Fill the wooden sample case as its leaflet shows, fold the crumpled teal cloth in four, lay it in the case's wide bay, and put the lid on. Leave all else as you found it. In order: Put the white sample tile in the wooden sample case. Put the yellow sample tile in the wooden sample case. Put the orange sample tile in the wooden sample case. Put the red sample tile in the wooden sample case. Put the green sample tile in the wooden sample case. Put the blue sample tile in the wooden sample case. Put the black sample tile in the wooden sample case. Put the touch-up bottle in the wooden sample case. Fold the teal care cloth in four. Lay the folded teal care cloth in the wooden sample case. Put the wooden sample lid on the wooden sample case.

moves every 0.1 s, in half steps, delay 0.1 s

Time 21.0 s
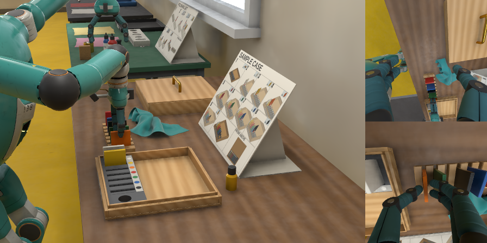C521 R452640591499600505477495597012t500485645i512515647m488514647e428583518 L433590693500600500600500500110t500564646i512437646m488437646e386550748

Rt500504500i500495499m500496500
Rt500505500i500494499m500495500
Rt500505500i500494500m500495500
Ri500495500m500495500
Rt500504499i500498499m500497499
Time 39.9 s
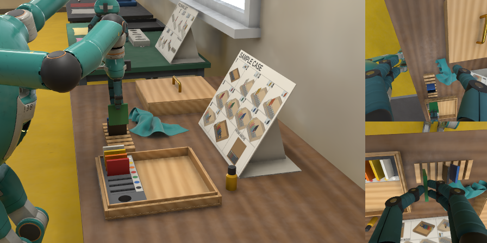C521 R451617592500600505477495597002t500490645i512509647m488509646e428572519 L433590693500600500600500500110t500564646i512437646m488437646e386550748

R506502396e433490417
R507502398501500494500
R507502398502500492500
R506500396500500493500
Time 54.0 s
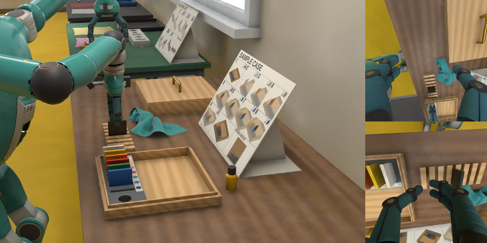C521 R450628590498600507478493597012t500485645i512514647m488514646e427578516 L433590693500600500600500500110t500564646i512437646m488437646e386550748

R486514597
R489528586
R493520553500500500500
R496508519
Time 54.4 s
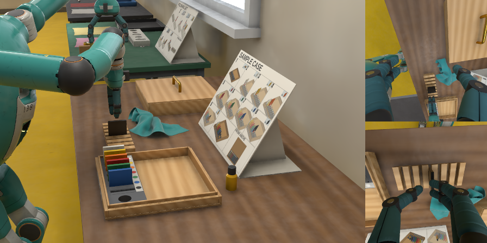C521 R448631611499600505477495597012t500485645i512514647m488514646e435580534 L433590693500600500600500500110t500564646i512437646m488437646e386550748

hold
R500500500
hold
hold
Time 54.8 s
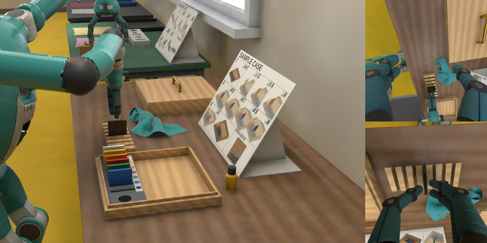C521 R447632613499600505477495597012t500485645i512514647m488514646e436580537 L433589692500600500600500500110t500564646i512437646m488437646e386550748

R500512500
R500524500
R500526500
R500520500
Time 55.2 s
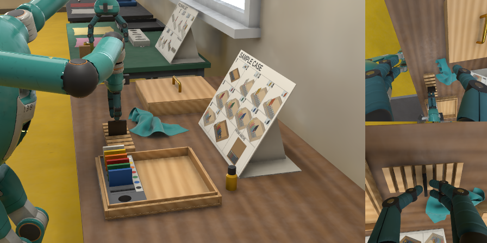C521 R447635613499600505477495597012t500485645i512514647m488514646e436582537 L433590693500600500600500500110t500564646i512437646m488437646e386550748

R500518500
R500516500
R500510500
hold
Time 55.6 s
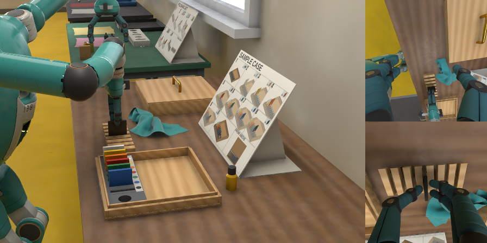C521 R447639613499600505477495597012t500485645i512514647m488514646e436584537 L433590693500600500600500500110t500564646i512437646m488437646e386550748

hold
Rt500504500i500495500m500496500
hold
Rt500504500i500495500m500496500
Rt500504500i500495500m500495500
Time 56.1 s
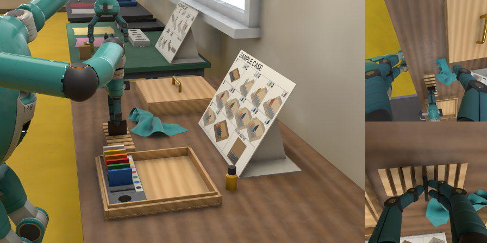C521 R447639613499600505477495597006t500488645i512511647m488512646e436584537 L433590693500600500600500500110t500564646i512437646m488437646e386550748

Rt500499500i500499500m500495500
Rt500505498i500495498m500496499
Rt500512494i500491495m500492496
Rt500518491i500487494m500489494
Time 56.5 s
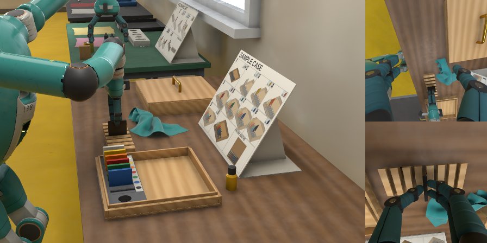C521 R447639613499600505477495597004t500488646i512509647m488509647e436584537 L433590693500600500600500500110t500564646i512437646m488437646e386550748

R500486500
R500460500
R502430499
R501406497m500489495
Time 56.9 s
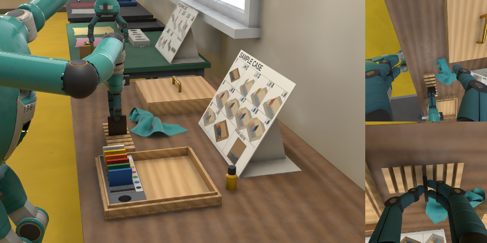C521 R447633613499600505477495597002t500489645i512509646m488509646e436582537 L433590693500600500600500500110t500564646i512437646m488437646e386550748

R503410476e495444482
R507434439501500497500
R511464410501500494500
R513486396501500494500
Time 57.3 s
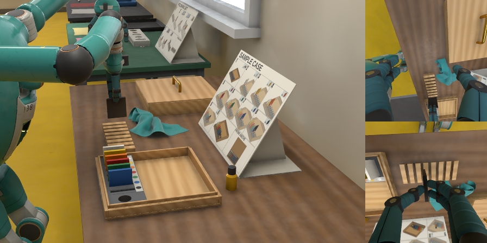C521 R448617605501600506477495597002t500489645i512509646m488509646e435572532 L433590693500600500600500500110t500564646i512437646m488437646e386550748

R513498392499500496500
R513500392499500496500
R513500392501500494500
R512502390501500494500
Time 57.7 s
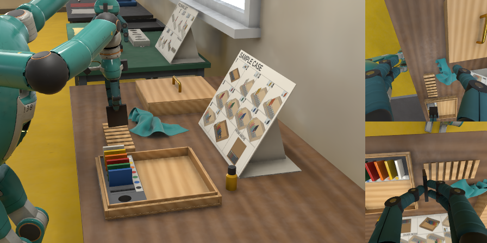C521 R451616582504600507477495597002t500489645i512509646m488509646e424571512 L433590693500600500600500500110t500564646i512437646m488437646e386550748

R512502390499500496500e426484427
R513500392499500496500e425482437
R514500390499502496500e423480444
R514502390499502496500
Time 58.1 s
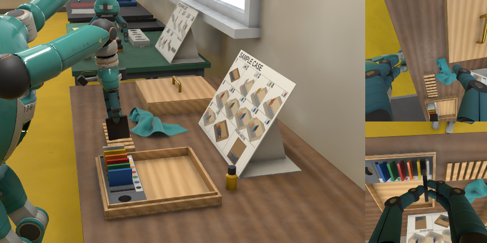C521 R454616558508599507477495597002t500489645i512509646m488509646e408569495 L433590693500600500600500500110t500564646i512437646m488437646e386550748

R513500392501500494500
R513502392501500494500
R513504392501500494500
R512512394500500493500
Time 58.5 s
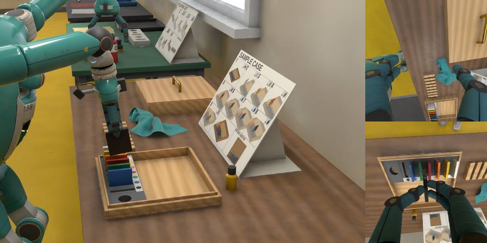C521 R457617531512599509477494597002t500489645i512509646m488509646e388564485 L433590693500600500600500500110t500564646i512437646m488437646e386549748

R510538416
R506572452
R504574481
R501542494
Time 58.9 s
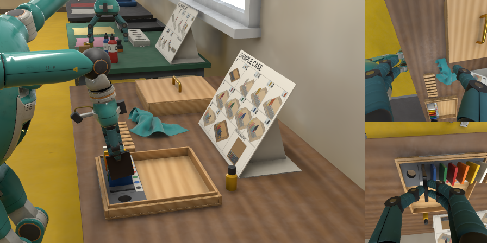C521 R458627519514599509477495597002t500489645i512509646m488509646e383563483 L433590693500600500600500500110t500564646i512437646m488437646e386549748

R500512500
hold
hold
hold
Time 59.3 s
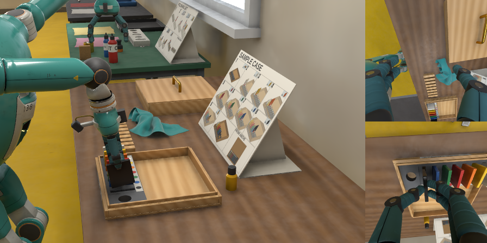C521 R458630519514599508477495597002t500489645i512509646m488509646e383565483 L433589693500600500600500500110t500564646i512437646m488437646e386549748

R498508494514498500500
R498516487527498501500
R498516487522498500500
R498514494
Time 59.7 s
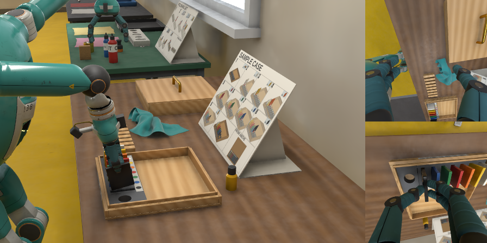C521 R458632518514597520476483596002t500489645i512509646m488509646e381564482 L433590693500600500600500500110t500564646i512437646m488437646e386549748

R497510499501500502500
R497506499499500506500
R504510502496500515500
R513516505494500523500e556530515
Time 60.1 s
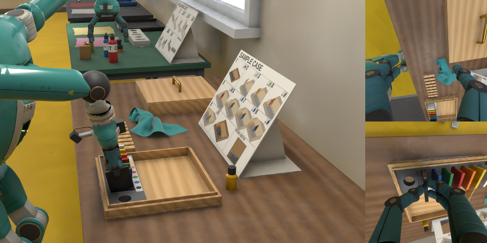C521 R457634517511597521476482595002t500489645i512509646m488509646e380565482 L433590693500600500600500500110t500564646i512437646m488437646e386549748

R515524511495500521500
R509526513496500512500t500512495i500490496m500491496
R501518509t500504499i500497499m500497499
Rt500499500i500501500m500501500
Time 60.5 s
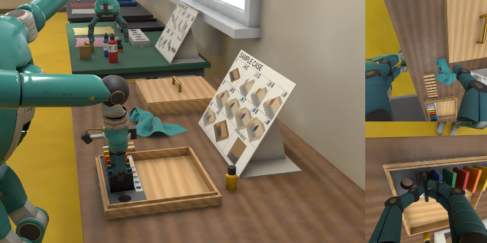C521 R460639520499598518478482596003t500489644i512509647m488510646e390571485 L433590693500600500600500500110t500564646i512437646m488437646e386550748

Rt500498500i500502500m500502500
Rt500497500i500502500m500502500
hold
Ri500501500
